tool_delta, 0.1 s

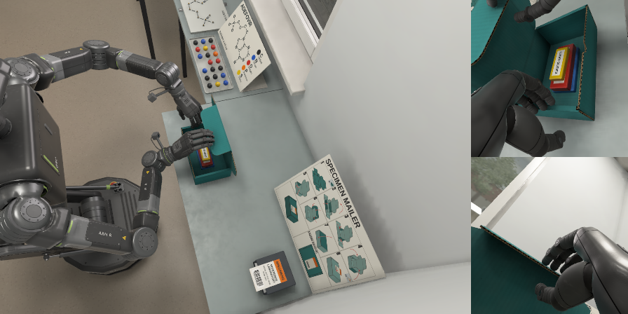R 1 1006 544, 93 21 31, 20 -98 7, 27, tips 15 26 124, 22 68 125, 5 68 125, -13 69 121, -27 70 109. L -85 1108 670, 1 100 -1, -77 2 64, 39, tips 15 -20 124, 21 -74 125, 4 -74 125, -13 -75 121, -27 -77 109. Base. Camera 1200, 9 90 42, 99 -10 0

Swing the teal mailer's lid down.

R490517464511506498497t500500500i500498500m500497500r500500500l500500500 L500502505498501500502t500500500i500500500m500496501r500500500l500500500 B500500500
